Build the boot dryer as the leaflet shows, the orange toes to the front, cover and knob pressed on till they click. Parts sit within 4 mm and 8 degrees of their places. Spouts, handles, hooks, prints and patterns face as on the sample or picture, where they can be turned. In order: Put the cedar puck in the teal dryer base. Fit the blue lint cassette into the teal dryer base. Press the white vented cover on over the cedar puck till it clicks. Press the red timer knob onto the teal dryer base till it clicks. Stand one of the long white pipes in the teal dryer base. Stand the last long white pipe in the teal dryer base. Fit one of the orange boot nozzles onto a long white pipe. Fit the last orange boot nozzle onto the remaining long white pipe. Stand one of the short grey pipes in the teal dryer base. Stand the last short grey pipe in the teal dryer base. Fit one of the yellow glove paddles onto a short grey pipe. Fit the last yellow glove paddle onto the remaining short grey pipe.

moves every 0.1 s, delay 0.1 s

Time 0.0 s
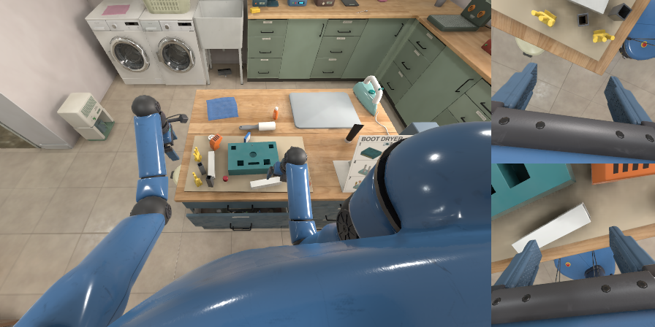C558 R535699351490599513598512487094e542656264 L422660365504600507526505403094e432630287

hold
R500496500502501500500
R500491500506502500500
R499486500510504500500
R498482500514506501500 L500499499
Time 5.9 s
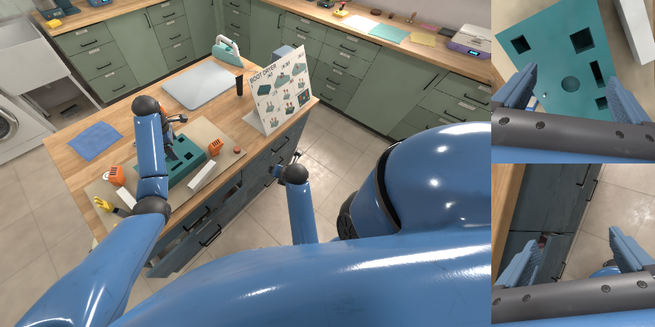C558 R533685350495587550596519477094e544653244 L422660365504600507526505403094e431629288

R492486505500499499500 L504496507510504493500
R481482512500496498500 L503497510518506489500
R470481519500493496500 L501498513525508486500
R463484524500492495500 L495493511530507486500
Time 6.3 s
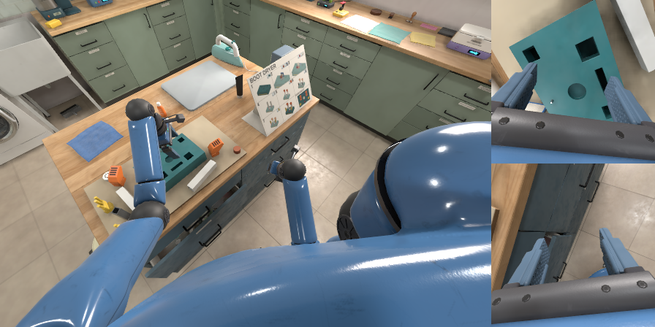C558 R529680353495587550596517480063e544654249 L423659368514597521521518404094e429633283

R460487526500492496500 L488486507532504488500
R459490527500492496500 L475480500532500492500
R460492527500492495500 L462476493530497497500
R460494527501491495500 L453479487524495502500
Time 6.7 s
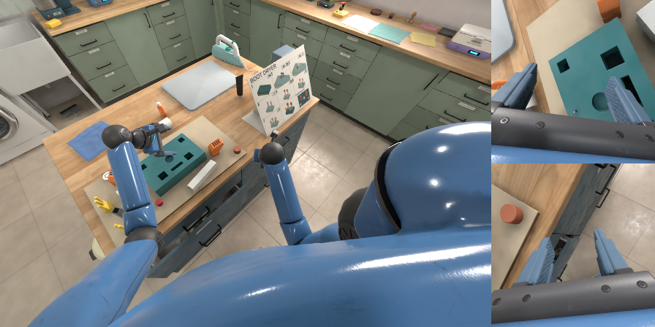C558 R512674364495587549599510492056e541655267 L417653371531573561521557421094e425643267

R460497527501491496500 L449486483517493506500
R461501527501492496500 L447493481510492510500
R464504527501493496500 L447499479504492513500
R473509521501494498500 L447504478499492513500
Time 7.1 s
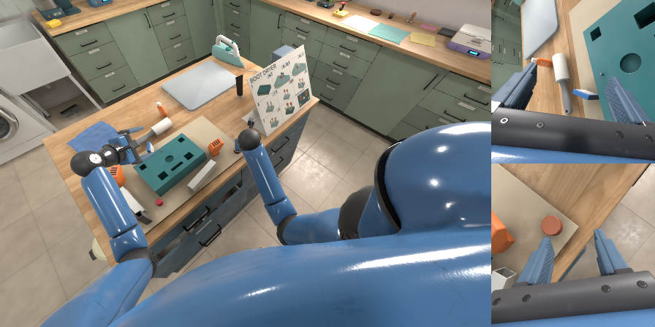C558 R494673377495587549600502505056e532653283 L395646364519555581522578441094e422648255

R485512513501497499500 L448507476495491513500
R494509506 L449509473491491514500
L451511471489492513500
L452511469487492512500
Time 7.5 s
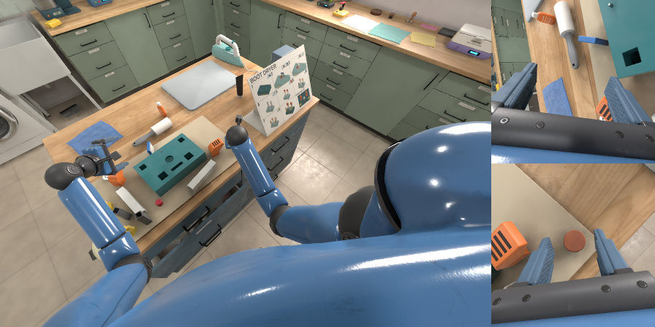C558 R486677383495587550599499510056e527651289 L372649353497562578513578438094e419648252

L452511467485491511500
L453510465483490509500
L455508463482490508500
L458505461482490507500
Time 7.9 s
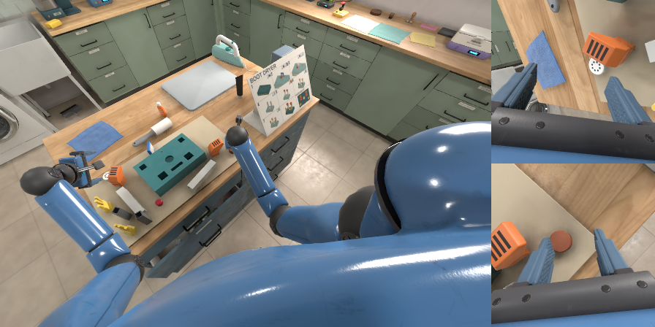C558 R486677383495586550599500510056e527651289 L351654338477576561510564424094e414647252

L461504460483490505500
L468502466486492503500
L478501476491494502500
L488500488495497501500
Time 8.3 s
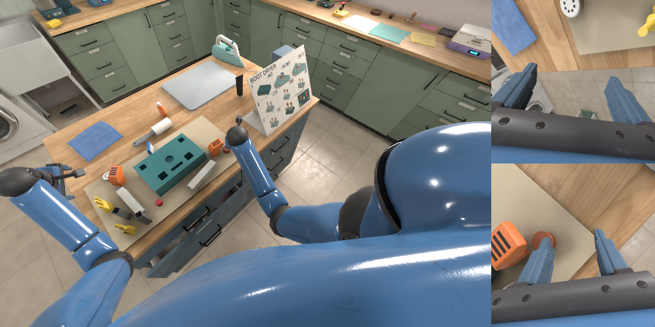C558 R486677383495586550599500510056e527651289 L334656322464586537517545412094e408644254

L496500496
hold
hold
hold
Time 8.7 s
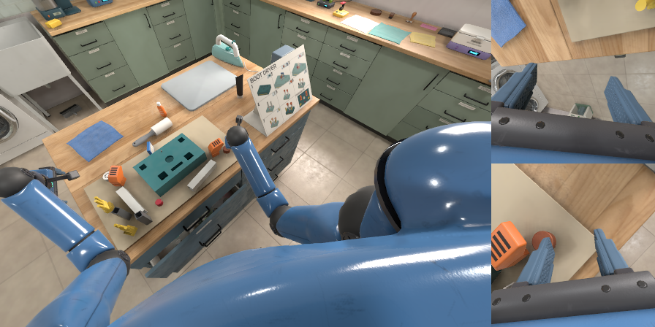C558 R486677383495586550599500510056e527651289 L331656318462587532519541411094e407643254

hold
R499496501498507505500
R499492501496516512500
R499492501494525518500
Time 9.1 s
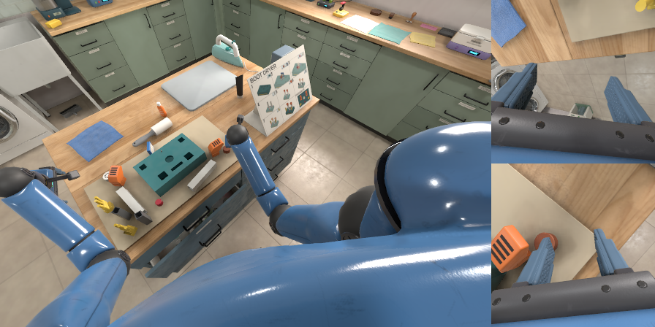C558 R485676384494587549600506502056e527651289 L331656319462587532519541411094e407643254

R498492501493533523493
R498492501491537524500
R497493500489538524500
R497493500488538523500
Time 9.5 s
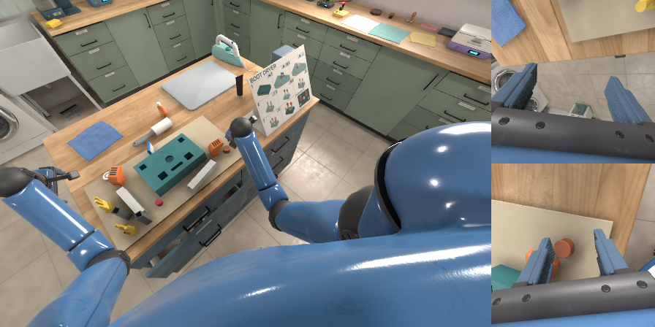C558 R484673384487590542581535452052e527650293 L331656319462587532519541411094e407643254

R497493501488538523500
R497494501487538522500
R497493501486539521500
R497493502485539520500
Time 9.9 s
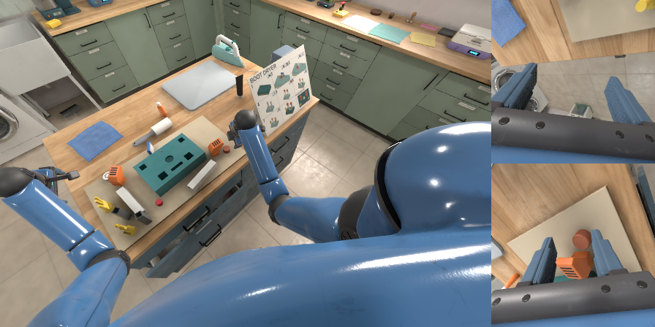C558 R483670384478591535525540412049e527648297 L331656319462587532519541411094e407643254

R497494501484539519500
R496494502483539518500
R495494502482539517500
R494496502481539516500
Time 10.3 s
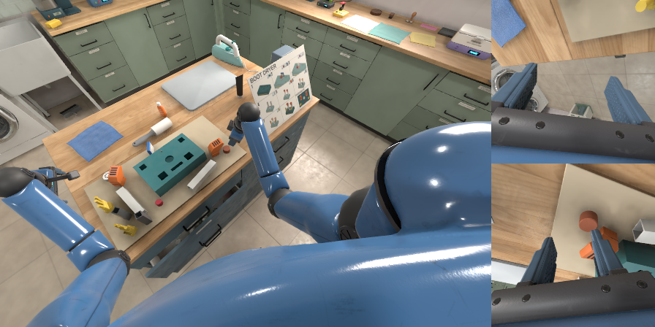C558 R481667385471592527461514409049e527646301 L331656319462587532519541411094e407643254

R494499502480539516500
R494502501480539515500
R494503501479539513500
R495505500478539512500
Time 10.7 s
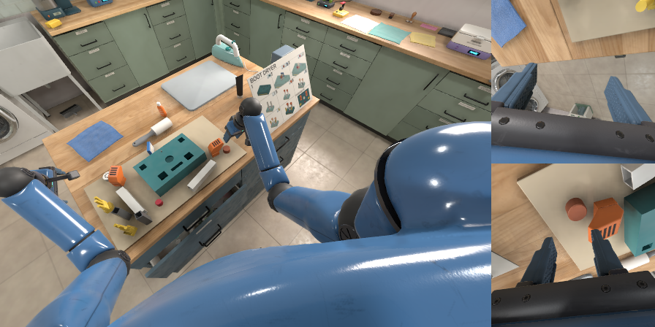C558 R478667386463591519417477449049e526644305 L331656319462587532519541411094e407643254

R496506499477539512500
R496506499476538511500
R496506499476538510500
R496506498475538509500
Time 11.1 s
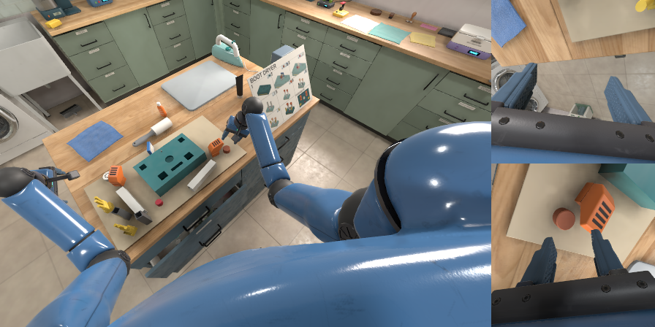C558 R476670386456589510412455515049e527643308 L331656319462587532519541411094e407643254

R496506498474538508500
R496506499473537506500
R497506499473537505500
R497506498473535504500
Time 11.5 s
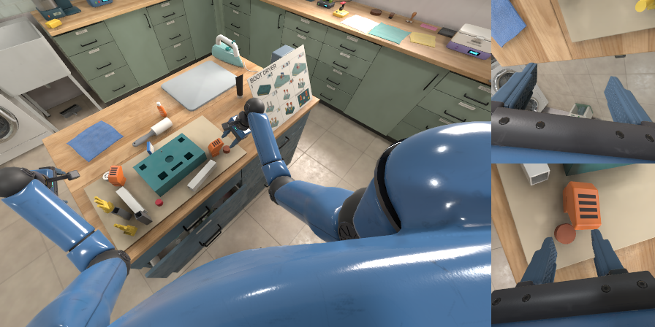C558 R475673385450587501443467575049e527642310 L331656319462587532519541411094e407643254

R497506498475532504500
R497506499480526503500
R498506499485518501500
R499504499492510501500
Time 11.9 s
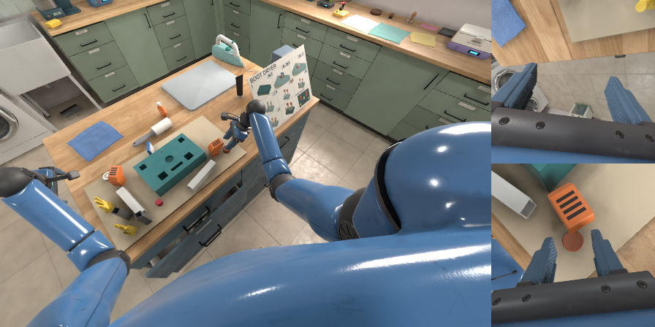C558 R473676384445583495484496599049e528641312 L331656319462587532519541411094e407643254

hold
R500500500500500500500
hold
hold
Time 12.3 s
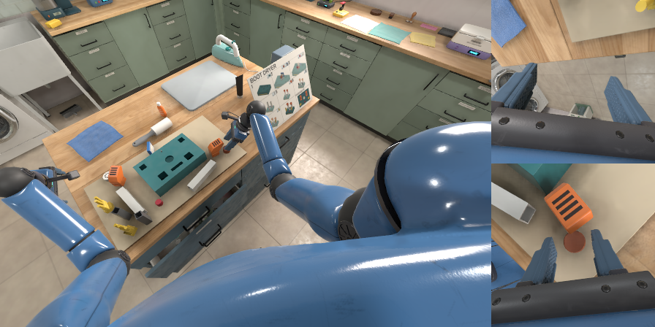C558 R473677384444583494490500599049e528640312 L331656319462587532519541411094e407643254

R497508499
R494516499
R495517499
R496513499500501500500
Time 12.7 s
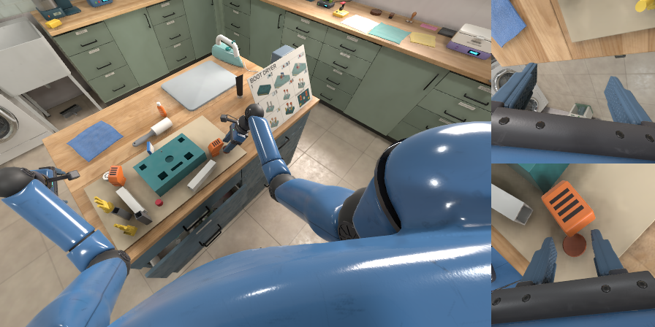C558 R471681384444583494489500599049e528641312 L331656319462587532519541411094e407643254

R498507499
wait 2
R500500500500500500460
R500500500500500500460
R500500500500500500460
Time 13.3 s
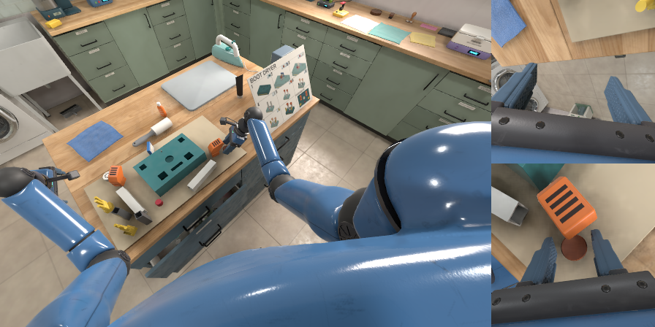C558 R471684384444583494490500600049e527641311 L331656319462587532519541411094e407643254

hold
hold
R500499499500500500464
hold
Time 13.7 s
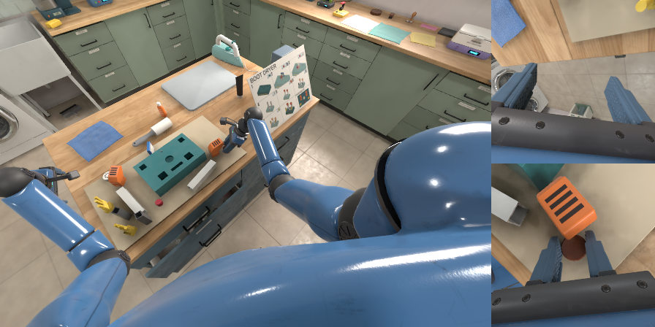C558 R471684384444583494490500600034e527641311 L331656319462587532519541411094e407643254

hold
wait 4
R508491499
R515481495
R512471483
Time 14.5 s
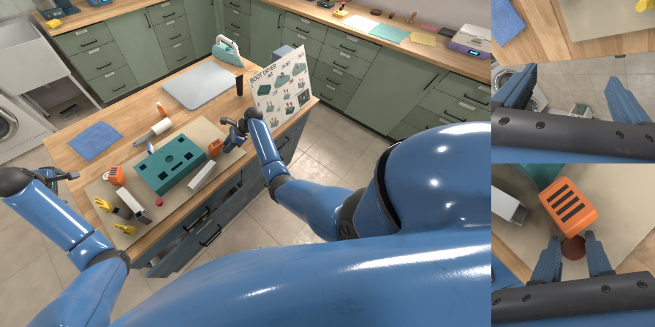C558 R472682384444583494490500600034e528641311 L331656319462587532519541411094e407643254

R504465472500500500500
R488466467
R472470467500501500500
R460475471
